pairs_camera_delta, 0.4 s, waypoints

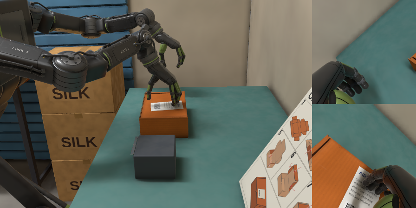R 19 -19 1147, -17 91 38, 99 17 3, 75, tips 15 3 124, 21 94 125, 4 92 126, -13 91 122, -27 91 109. L 66 -169 1366, 6 93 37, -98 -2 19, 43, tips 15 -18 124, 21 -76 126, 4 -76 125, -12 -77 122, -27 -78 109. Base. Camera 1297, -5 -93 -38

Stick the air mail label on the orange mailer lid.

R: position x=-9 y=+6 z=+3 rotation rx=-0.2 ry=-0.5 rz=+1.2 grip=-2 thumb thumb_x=+0 thumb_y=-1 thumb_z=+0 index index_x=+1 index_y=-4 index_z=+0 middle middle_x=+0 middle_y=-1 middle_z=+0 ring ring_x=+0 ring_y=+0 ring_z=+0 little little_x=+0 little_y=+2 little_z=-1 | L: position x=+0 y=+0 z=+0 grip=-1 thumb thumb_x=+0 thumb_y=+0 thumb_z=+0 index index_x=+0 index_y=+0 index_z=+0 middle middle_x=+0 middle_y=+0 middle_z=+0 ring ring_x=+0 ring_y=+0 ring_z=+0 little little_x=+0 little_y=+0 little_z=+0 | base forward=+0 left=+0 turn_left=+0.0
